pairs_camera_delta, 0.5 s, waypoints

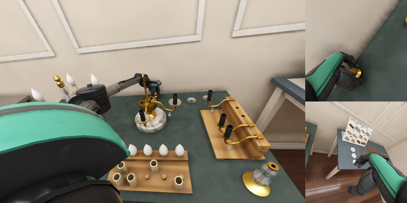R 576 5 -29, 12 78 62, 59 -55 59, 65, tips 15 7 124, 24 87 126, 6 87 125, -10 40 66, -22 39 60. L 21 -38 874, 12 79 60, -47 58 -66, 33, tips 15 -23 125, 24 -71 125, 6 -71 126, -10 -40 66, -22 -40 59. Base. Head 49 32. Camera 520, -12 -79 -61

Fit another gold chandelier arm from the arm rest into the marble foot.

R: position x=+0 y=+0 z=+0 rotation rx=+0.1 ry=+0.3 rz=-0.1 thumb thumb_x=+0 thumb_y=+0 thumb_z=+0 index index_x=+0 index_y=+0 index_z=+0 middle middle_x=+0 middle_y=+1 middle_z=+0 ring ring_x=+0 ring_y=+0 ring_z=+0 little little_x=+0 little_y=+0 little_z=+0 | L: position x=-1 y=-1 z=-2 rotation rx=-0.4 ry=+0.0 rz=+0.0 grip=-16 thumb thumb_x=+0 thumb_y=-9 thumb_z=+0 index index_x=+0 index_y=+8 index_z=+0 middle middle_x=+0 middle_y=+9 middle_z=+0 ring ring_x=+0 ring_y=+0 ring_z=-1 little little_x=+0 little_y=+0 little_z=-1 | base forward=+0 left=+0 turn_left=+0.0
